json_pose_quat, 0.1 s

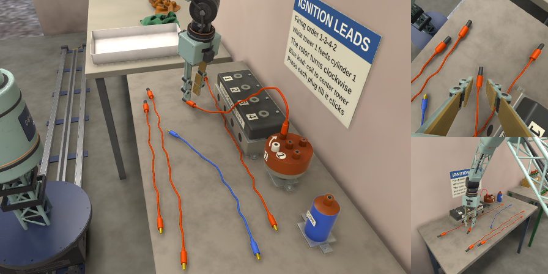R 761 -117 72, -10 18 -98, 88 47 0, 38. Camera 538 -1132 712, 20 74 -64, 97 -26 0
{"arm": {"position": [0.761, -0.117, 0.072], "rotation": [0.089, -0.510, -0.854, -0.053], "gripper": 0.038}}

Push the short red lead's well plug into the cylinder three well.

{"arm": {"position": [0.760, -0.115, 0.051]}}
